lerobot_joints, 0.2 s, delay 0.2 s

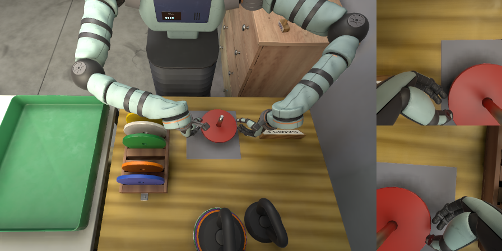R joints 82 28 -66 83 123 -100 143, 459 60 57, -60 59 -54, 39 -38 -84, 19, tips 13 25 104, 20 57 105, 5 56 105. L joints 84 72 -84 99 136 -84 110, 459 212 55, -56 -63 -54, -37 -40 84, 19, tips 12 -24 104, 20 -56 105, 6 -56 105. Torso joints 179. Base. Camera 773 9 715, -42 2 -91, 0 100 2
{"right_j1.pos": 82.3, "right_j2.pos": 28.1, "right_j3.pos": -65.7, "right_j4.pos": 82.7, "right_j5.pos": 123.1, "right_j6.pos": -99.8, "right_j7.pos": 143.4, "right_grip.pos": 23, "right_thumb_x.pos": 12.8, "right_thumb_y.pos": 25.1, "right_thumb_z.pos": 104.2, "right_index_x.pos": 20.0, "right_index_y.pos": 56.9, "right_index_z.pos": 104.9, "right_middle_x.pos": 5.4, "right_middle_y.pos": 55.6, "right_middle_z.pos": 104.8, "left_j1.pos": 83.6, "left_j2.pos": 72.2, "left_j3.pos": -83.9, "left_j4.pos": 98.8, "left_j5.pos": 136.1, "left_j6.pos": -84.0, "left_j7.pos": 109.6, "left_grip.pos": 24, "left_thumb_x.pos": 12.5, "left_thumb_y.pos": -24.4, "left_thumb_z.pos": 104.3, "left_index_x.pos": 20.1, "left_index_y.pos": -56.5, "left_index_z.pos": 104.9, "left_middle_x.pos": 5.5, "left_middle_y.pos": -56.4, "left_middle_z.pos": 104.7, "t1.pos": 179.3, "forward.pos": 0.0, "left.pos": 0.0, "turn_left.pos": 0.0}

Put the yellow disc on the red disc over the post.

{"right_j1.pos": 85.4, "right_j2.pos": 35.0, "right_j3.pos": -64.0, "right_j4.pos": 92.8, "right_j5.pos": 122.6, "right_j6.pos": -99.3, "right_j7.pos": 146.3, "right_grip.pos": 22, "right_thumb_x.pos": 12.7, "right_thumb_y.pos": 24.4, "right_thumb_z.pos": 104.1, "right_index_x.pos": 19.8, "right_index_y.pos": 54.2, "right_index_z.pos": 104.7, "right_middle_x.pos": 5.5, "right_middle_y.pos": 54.6, "right_middle_z.pos": 104.9, "left_j1.pos": 87.5, "left_j2.pos": 78.4, "left_j3.pos": -81.2, "left_j4.pos": 104.8, "left_j5.pos": 137.2, "left_j6.pos": -85.0, "left_j7.pos": 110.8, "left_grip.pos": 22, "left_thumb_x.pos": 12.1, "left_thumb_y.pos": -25.1, "left_thumb_z.pos": 103.6, "left_index_x.pos": 19.5, "left_index_y.pos": -55.5, "left_index_z.pos": 104.9, "left_middle_x.pos": 5.4, "left_middle_y.pos": -54.3, "left_middle_z.pos": 105.4, "t1.pos": 179.3, "forward.pos": 0.1, "left.pos": 0.1, "turn_left.pos": 0.0}
